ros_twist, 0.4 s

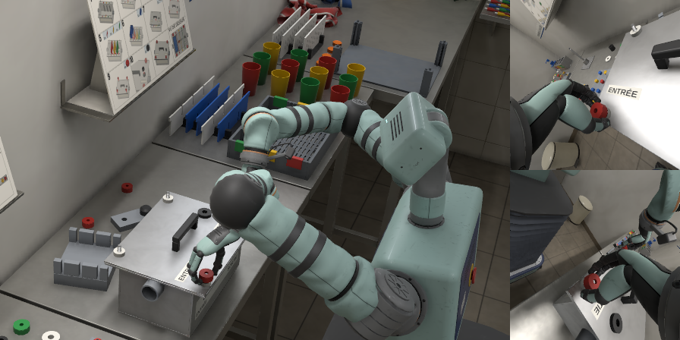R 431 -119 163, 4 -1 -100, -25 97 -2, 30, tips 12 18 104, 20 59 105, 5 62 106. L 434 113 161, -1 4 -100, -50 -86 -3, 30, tips 14 -19 104, 20 -62 105, 5 -61 105. Base. Camera -37 1379 1256, 25 -81 -53, -93 -36 11

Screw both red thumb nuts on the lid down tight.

right_twist: {linear: {x: 0.003, y: -0.003, z: -0.002}, angular: {x: -0.04, y: 0.07, z: 2.17}}
right_gripper: {position: 0.035}
right_thumb: {thumb_x: 0.000, thumb_y: 0.000, thumb_z: 0.000}
right_index: {index_x: -0.001, index_y: 0.004, index_z: 0.000}
right_middle: {middle_x: 0.000, middle_y: -0.003, middle_z: -0.001}
left_twist: {linear: {x: 0.002, y: 0.001, z: 0.003}, angular: {x: -0.06, y: -0.07, z: 2.16}}
left_gripper: {position: 0.033}
left_thumb: {thumb_x: -0.003, thumb_y: 0.006, thumb_z: 0.000}
left_index: {index_x: -0.001, index_y: 0.002, index_z: 0.000}
left_middle: {middle_x: 0.000, middle_y: 0.000, middle_z: 0.000}
cmd_vel: {linear: {x: 0.000, y: 0.000}, angular: {z: 0.000}}
